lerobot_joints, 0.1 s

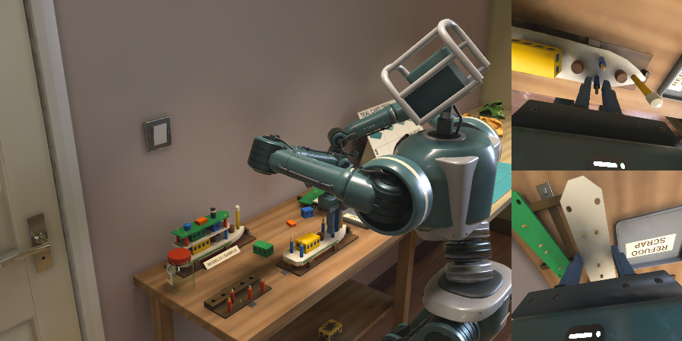R joints 104 41 -122 93 -80 67 -43, 497 -232 58, 1 0 -100, -100 0 -1, 51. L joints 101 15 -110 115 92 -70 98, 336 10 70, 2 0 -100, 0 -100 0, 20. Torso joints 351. Base. Camera -479 1213 817, 64 -68 -36, -73 -68 -2
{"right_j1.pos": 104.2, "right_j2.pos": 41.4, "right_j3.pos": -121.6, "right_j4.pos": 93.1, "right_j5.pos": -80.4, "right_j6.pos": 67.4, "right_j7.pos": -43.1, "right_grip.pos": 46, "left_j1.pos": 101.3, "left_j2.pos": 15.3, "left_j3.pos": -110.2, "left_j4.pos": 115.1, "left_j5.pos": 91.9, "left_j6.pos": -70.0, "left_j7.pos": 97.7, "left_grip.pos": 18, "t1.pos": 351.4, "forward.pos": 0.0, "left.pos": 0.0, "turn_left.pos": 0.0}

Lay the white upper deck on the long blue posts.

{"right_j1.pos": 107.4, "right_j2.pos": 38.2, "right_j3.pos": -121.4, "right_j4.pos": 97.6, "right_j5.pos": -78.9, "right_j6.pos": 68.2, "right_j7.pos": -36.4, "right_grip.pos": 37, "left_j1.pos": 103.3, "left_j2.pos": 16.1, "left_j3.pos": -108.1, "left_j4.pos": 115.9, "left_j5.pos": 94.6, "left_j6.pos": -71.7, "left_j7.pos": 97.0, "left_grip.pos": 18, "t1.pos": 351.1, "forward.pos": -0.1, "left.pos": 0.0, "turn_left.pos": 0.0}
